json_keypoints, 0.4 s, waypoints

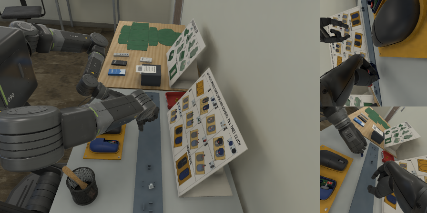R 512 -5 903, 0 1 -100, 21 98 1, 11, tips 15 28 124, 15 65 125, 6 44 75, -10 40 66, -21 39 60. L 440 170 830, 49 56 -67, -73 68 3, 0, tips 14 -41 125, 17 -54 126, 7 -43 69, -10 -41 62, -21 -40 56. Base. Camera 525 -576 1493, 6 76 -65, 100 -2 7
{"right": {"points": [511.7, -6.0, 1023.2, 508.6, -20.2, 903.1, 515.0, 10.1, 903.4], "thumb": [15.1, 28.3, 124.1], "index": [15.2, 64.7, 125.5], "middle": [6.5, 43.8, 74.7], "ring": [-9.8, 40.0, 65.9], "little": [-21.4, 38.9, 59.7]}, "left": {"points": [380.9, 102.6, 910.8, 432.3, 176.5, 830.8, 447.0, 162.9, 830.2], "thumb": [14.4, -40.5, 124.9], "index": [16.6, -54.3, 126.1], "middle": [6.6, -43.4, 68.5], "ring": [-9.6, -41.0, 61.6], "little": [-21.3, -40.3, 55.6]}, "base": [0.0, 0.0, 0.000]}

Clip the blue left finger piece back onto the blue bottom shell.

{"right": {"points": [511.8, -6.5, 1023.2, 508.7, -20.7, 903.1, 515.1, 9.8, 903.4], "thumb": [14.5, 28.0, 124.0], "index": [14.7, 65.0, 125.5], "middle": [5.7, 43.6, 74.8], "ring": [-9.9, 39.9, 65.7], "little": [-20.7, 39.4, 58.8]}, "left": {"points": [383.8, 72.7, 891.4, 431.0, 163.7, 828.1, 447.5, 152.3, 827.3], "thumb": [15.8, -46.8, 123.1], "index": [17.3, -48.9, 124.4], "middle": [6.6, -43.4, 68.4], "ring": [-9.6, -41.2, 61.5], "little": [-21.1, -40.3, 55.4]}, "base": [-0.1, 0.1, 0.000]}
